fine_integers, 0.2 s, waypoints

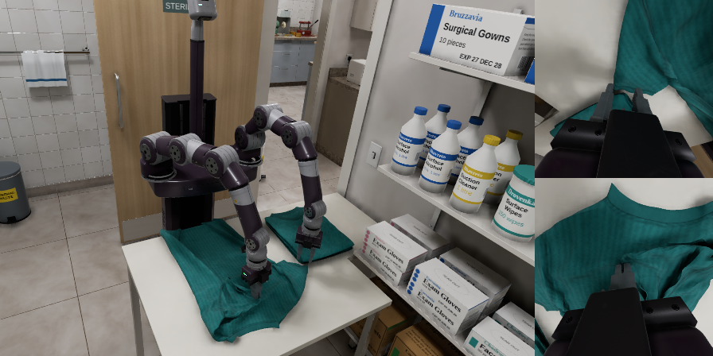R 528 8 849, 11 2 -99, 21 -98 0, 2. L 465 253 879, -1 -1 -100, -68 -73 1, 36. Base. Camera 1294 -497 1815, -73 48 -48, 49 86 10
52846,835,84882,-31067,-3242,-1808,225,46529,25332,87879,29149,-11468,-51,3568,0,0,0

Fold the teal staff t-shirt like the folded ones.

52862,1006,84904,-31047,-3273,-1831,5,46539,25324,87877,29149,-11468,-53,3568,-13,4,1
